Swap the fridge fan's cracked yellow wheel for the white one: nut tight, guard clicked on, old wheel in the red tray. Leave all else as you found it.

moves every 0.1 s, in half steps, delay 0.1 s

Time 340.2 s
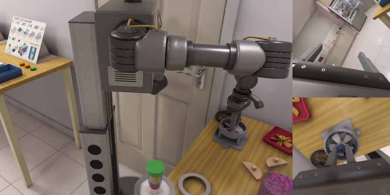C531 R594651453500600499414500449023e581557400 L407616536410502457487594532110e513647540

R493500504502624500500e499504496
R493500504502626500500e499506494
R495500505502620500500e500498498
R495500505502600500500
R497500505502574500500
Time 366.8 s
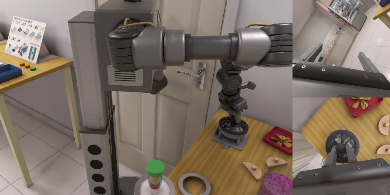C531 R593645453534593515542500409028e580546392 L407616536410502457487594532110e513647540

R500520498
R500524498
R498528499
hold
hold
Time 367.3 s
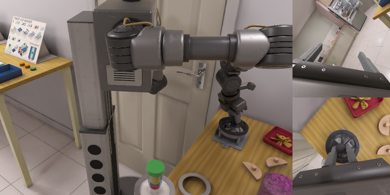C531 R593645453535592516542500409028e580547391 L406617536410502457488594532110e513647540

hold
R498520499
R498514499
R498506499
R498498499
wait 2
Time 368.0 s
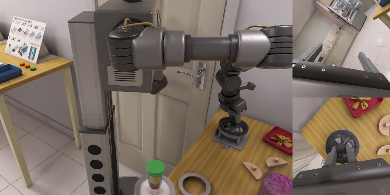C531 R593645453535592516542500409028e580547392 L407616536410502457487594532110e513647540

hold
R498498500499500502520
hold
hold
hold
R500498498
